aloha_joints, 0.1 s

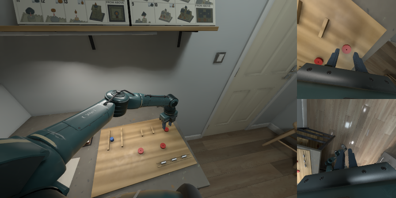R joints 101 102 -86 120 -85 104 -132, 286 -467 281, 0 -1 -100, -50 -86 1, 12. L joints 79 6 -104 50 91 -72 -83, 570 58 57, 0 0 -100, 79 -61 0, 44. Torso joints 445. Base. Camera 112 29 590, 77 27 -58, 33 -94 0
[1.386, 0.111, -1.814, 0.873, 1.597, -1.254, -1.443, 0.40, 1.764, 1.785, -1.496, 2.089, -1.482, 1.823, -2.303, 0.11, 0.445, 0.000, 0.000, 0.000]

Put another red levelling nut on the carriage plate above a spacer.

[1.338, 0.086, -1.815, 0.816, 1.579, -1.224, -1.466, 0.40, 1.764, 1.786, -1.496, 2.090, -1.482, 1.823, -2.303, 0.11, 0.445, 0.000, 0.000, 0.000]
